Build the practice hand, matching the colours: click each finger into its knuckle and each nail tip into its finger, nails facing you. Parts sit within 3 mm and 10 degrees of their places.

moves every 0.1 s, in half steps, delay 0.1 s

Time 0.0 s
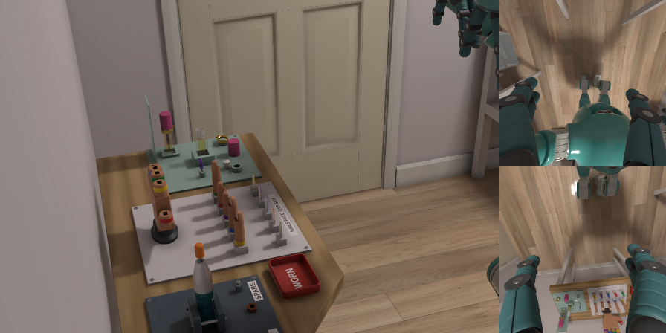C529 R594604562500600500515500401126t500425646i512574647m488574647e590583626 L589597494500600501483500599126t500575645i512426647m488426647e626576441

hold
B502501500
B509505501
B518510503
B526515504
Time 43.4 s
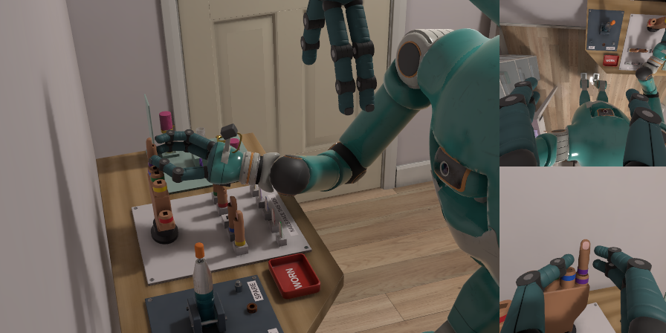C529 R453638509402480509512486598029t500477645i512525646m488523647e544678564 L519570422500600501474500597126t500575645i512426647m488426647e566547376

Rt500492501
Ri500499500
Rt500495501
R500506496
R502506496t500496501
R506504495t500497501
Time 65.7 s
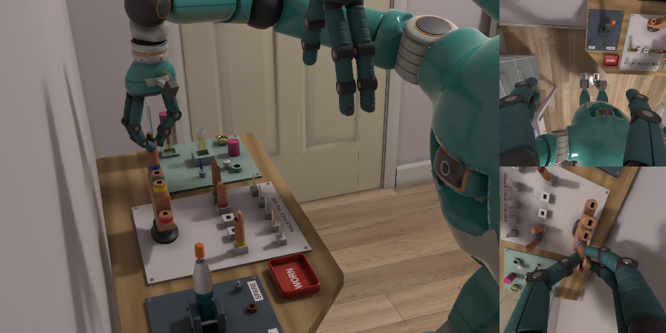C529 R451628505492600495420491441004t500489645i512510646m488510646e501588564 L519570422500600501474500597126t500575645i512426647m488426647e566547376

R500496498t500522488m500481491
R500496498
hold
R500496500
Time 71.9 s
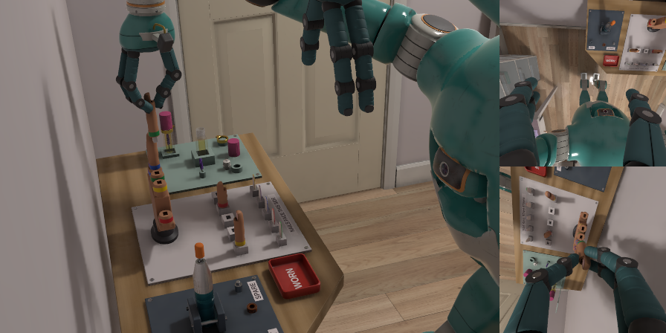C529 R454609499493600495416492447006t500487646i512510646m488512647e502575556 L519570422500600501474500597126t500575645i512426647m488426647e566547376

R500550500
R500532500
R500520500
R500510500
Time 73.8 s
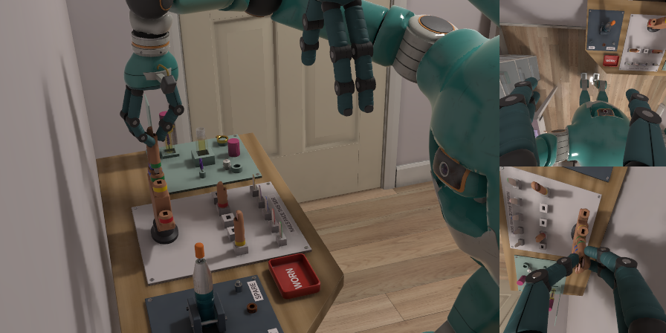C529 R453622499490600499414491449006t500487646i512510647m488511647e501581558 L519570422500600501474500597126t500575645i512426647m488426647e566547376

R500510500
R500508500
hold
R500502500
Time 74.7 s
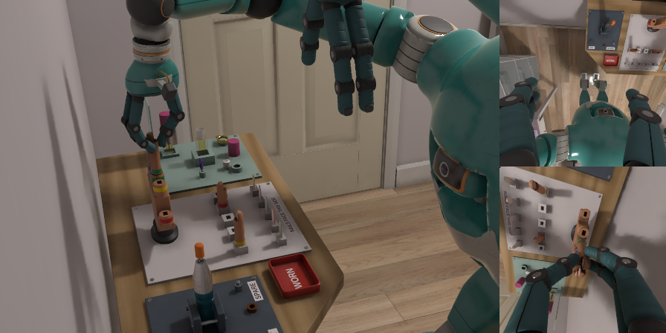C529 R453625498490600499414491449006t500487646i512510647m488511646e501582558 L519570422500600501474500597126t500575645i512426647m488426647e566547376

R500522502t500518492i500488495m500483492
R498526500t500520490i500487494m500482491
R498528500t500522489i500485494m500480491
R498528502t500522488i500484493m500482493
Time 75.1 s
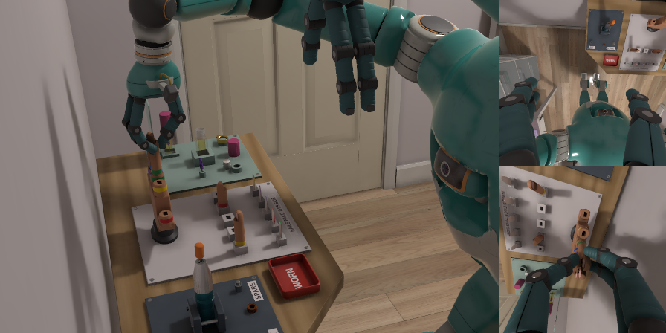C529 R453626498489599499414490449005t500488645i512509646m488511646e501582559 L519570422500600501474499597126t500575645i512426647m488426647e566547376

hold
R498518500
R498508500
R498502500
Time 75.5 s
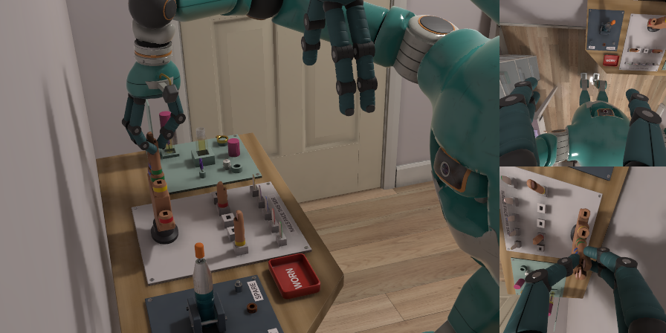C529 R453626498490599499414491449004t500489644i512509646m488511646e501582559 L519570422500600501474500597126t500575645i512426647m488426647e566547376

R500496500
R500496500
Rt500519491i500486494m500483493
R500496500t500521490i500485493m500482492
Rt500522488i500484492
hold
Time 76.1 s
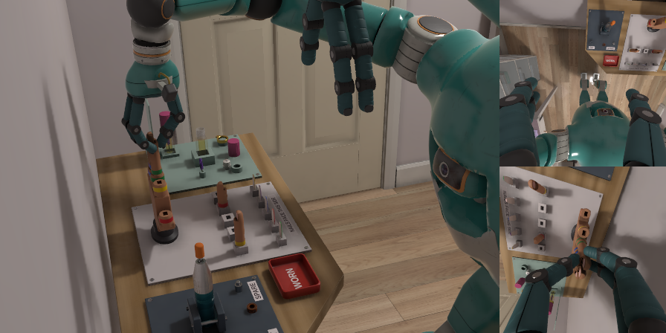C529 R453625498490600499414491449005t500488645i512510646m488511647e501582559 L519570422500600501474500597126t500575645i512426647m488426647e566547376

Rt500522488
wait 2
R500498500t500512495i500492497m500490496
Rt500501500i500499500m500499500
Rt500499500i500501500m500501500
R500496500t500498500i500503500m500503500
R500484500t500497499i500503499m500504499
R500466500t500492499i500509499m500508499
R502448500500494500500t500490500i500511500m500509500
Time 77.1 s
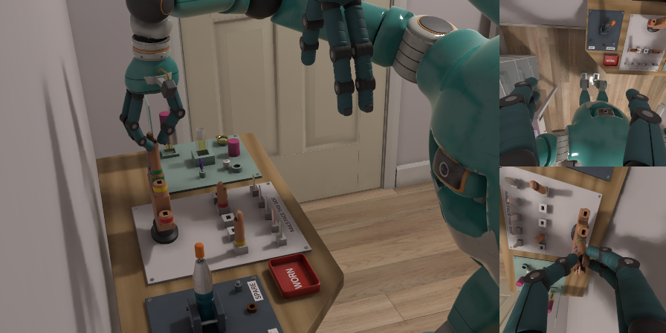C529 R453623498490600499414491449012t500484645i512513646m488515646e501582558 L519570422500600501474500597126t500575645i512426647m488426647e566547376

R508444497500486500500t500493500i500509500
R519464492502466500500e506482497
R529490487502446500500i500501500m500501500e505494508
R531510487502434500500e503504514
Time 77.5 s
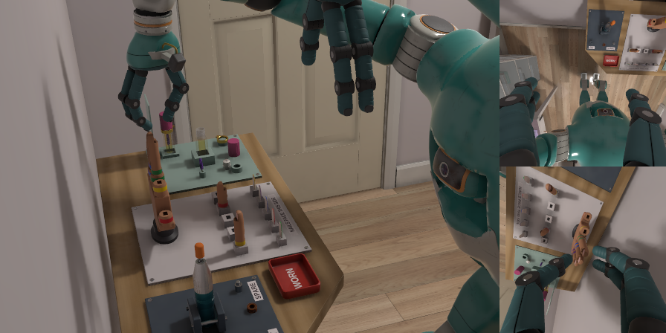C529 R456614497490600498426492433029t500476645i512523646m488523647e502578557 L519570422500600501474500597126t500575645i512426647m488426647e566547376

R531520487500428498500
R529526487500424498500
R527528490502424500500
R527528490502424500500
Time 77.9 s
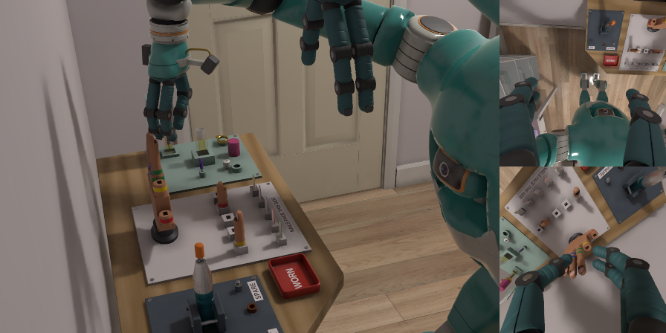C529 R463618494493600494471492404029t500476645i512522646m488522647e502580560 L519570422500600501474500597126t500575645i512426647m488426647e566547376

R527528490502422498500e499514508
R525530490502424498500e498510504
R525530490502424498500
R525530490500424500500
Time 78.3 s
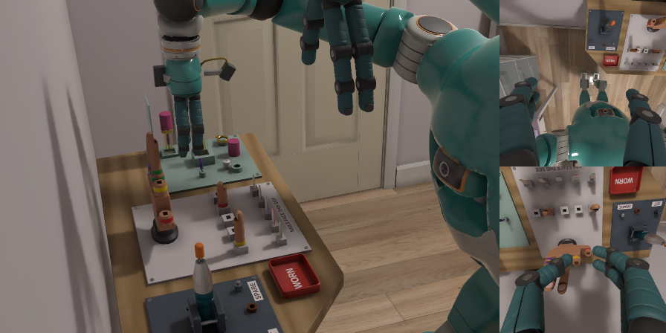C529 R469625492497600493529494405029t500476645i512522646m488522647e502583561 L519570422500600501474500597126t500575645i512426647m488426647e566547376

R525528488500424500500
R525528490502424498500
R525530490504424498500
R525530488502424498500e493514489
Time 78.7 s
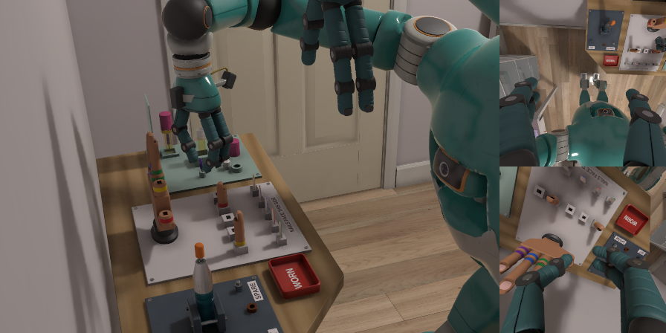C529 R474631490502600494577494436029t500476645i512522646m488522647e500588561 L519570422500600501474500597126t500575645i512426647m488426647e566547376

R525530488502422498500e493514491
R525530490502424498500e493516489
R523530490502424498500e493518487
R521532490502424498500e493518487
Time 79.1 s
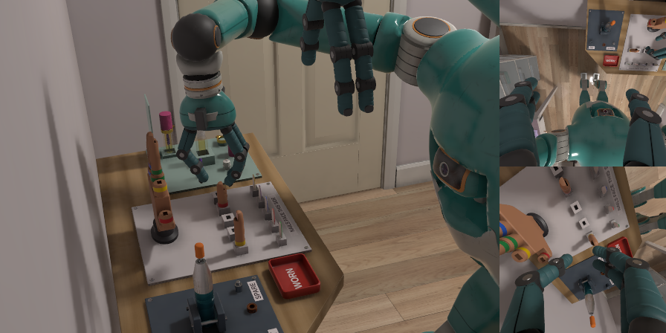C529 R480638487506600498599494488029t500476645i512522646m488522647e499592559 L519570422500600501474500597126t500575645i512426647m488426647e566547376

R521534490502424498500e493518485
R523544490502428498500
R521550490502438500500
R514556495502462500500
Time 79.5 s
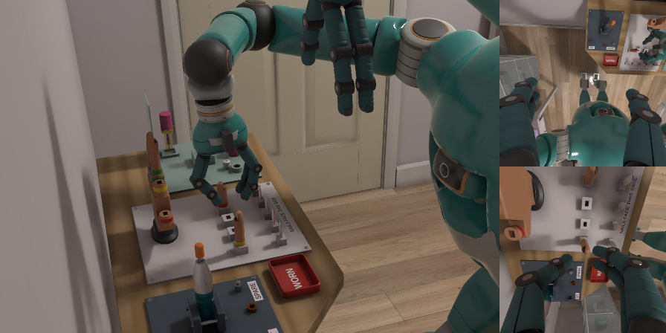C529 R484646485507600503590492542029t500476645i512522646m488522647e497596556 L519570422500600501474500597126t500575645i512426647m488426647e566547376

R506556497500486500500
R502542500
R500524500
R500512500500500500500
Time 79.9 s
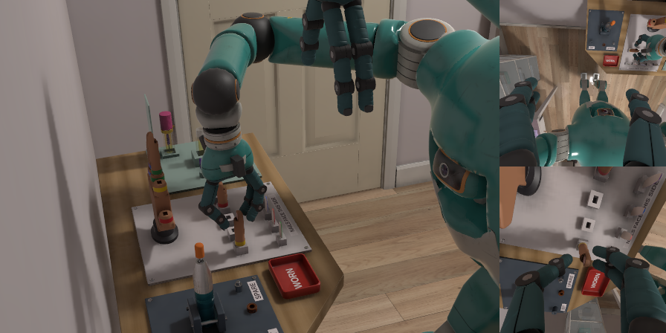C529 R486656484507600504585492553029t500476645i512522646m488522647e496602555 L519570422500600501474500597126t500575645i512426647m488426647e566547376

hold
R500502500
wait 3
Rt500504500i500496500m500495500
hold
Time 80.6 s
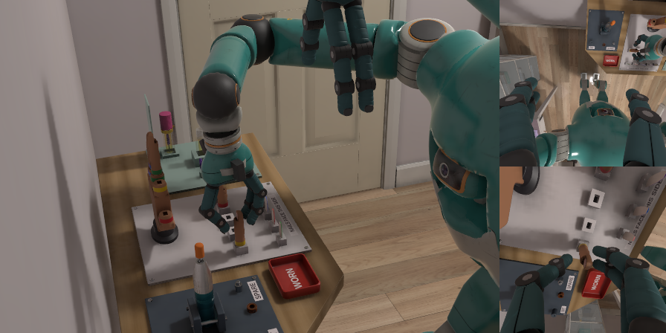C529 R486658484507600504585492553029t500476645i512522646m488522647e496603555 L519570422500600501474500597126t500575645i512426647m488426647e566547376

Rt500504500i500496500m500495500
Rt500504500i500496500m500495500
Rt500504500i500496500m500495500
Rt500504500i500496500m500495500
